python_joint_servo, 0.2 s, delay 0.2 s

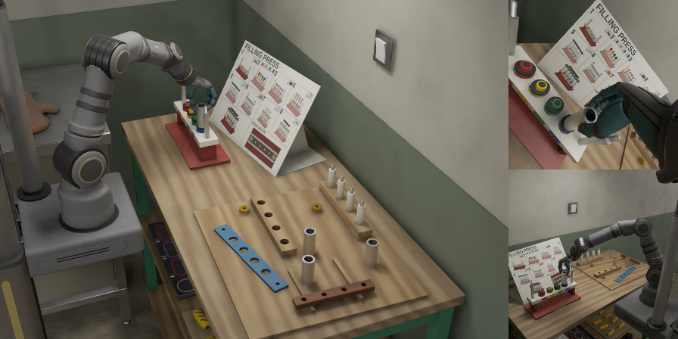R joints -21 20 25 100 -45 38 63, 462 313 175, -2 1 -100, 99 17 -2, 29, tips 13 17 104, 18 59 105, 3 57 105. Torso joints 580. Base. Camera -32 -1404 1085, 30 79 -54, 93 -36 0
arm.servo_j([-0.365, 0.340, 0.436, 1.737, -0.782, 0.672, 1.099])
arm.gripper.move(0.029)
arm.move_thumb(0.013, 0.017, 0.104)
arm.move_index(0.018, 0.059, 0.105)
arm.move_middle(0.003, 0.057, 0.105)
torso.move(0.580)
base.move(0.000, 0.000, 0.000)

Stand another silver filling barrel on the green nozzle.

arm.gripper.move(0.045)
arm.move_thumb(0.012, 0.011, 0.104)
arm.move_index(0.018, 0.067, 0.105)
arm.move_middle(0.003, 0.068, 0.105)
